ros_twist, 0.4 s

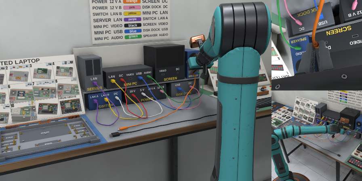R 685 -341 159, 81 -16 -56, 19 98 -1, 10. Camera -426 499 415, 88 -42 -24, -44 -90 -4

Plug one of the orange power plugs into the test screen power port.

twist: {linear: {x: 0.149, y: -0.004, z: -0.028}, angular: {x: 0.00, y: 0.01, z: 0.21}}
gripper: {position: 0.000}
